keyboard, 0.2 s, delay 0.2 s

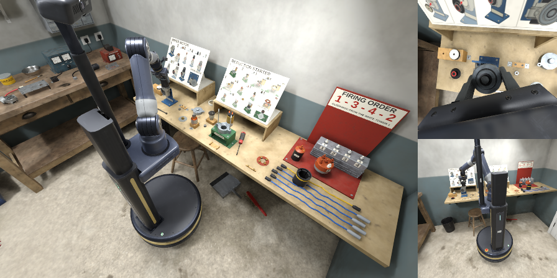R -329 729 1295, 13 91 39, 95 0 -32, 56. Base. Camera 1771, 0 73 69, 100 0 0

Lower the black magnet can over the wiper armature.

> r6 x10
